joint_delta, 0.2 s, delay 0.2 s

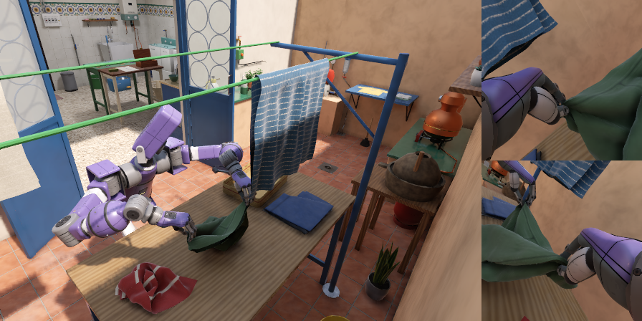R joints 127 53 -64 96 94 -58 -1, 620 -138 229, 26 26 -93, 66 66 37, 0, tips 15 49 120, 21 59 126, 2 55 125, -12 51 122. L joints 131 53 -72 107 58 -62 44, 646 161 226, 41 -11 -90, -87 23 -43, 0, tips 18 -45 122, 22 -59 126, 5 -53 124, -13 -51 121. Torso joints 262. Base. Camera 1250 -602 995, -56 66 -50, 75 66 4

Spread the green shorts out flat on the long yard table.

R498533550521597538426500t505527484i499473487m502488494r500501500 L520561556564525537481500t503469481i498525488m500509495r500500500 B500500500
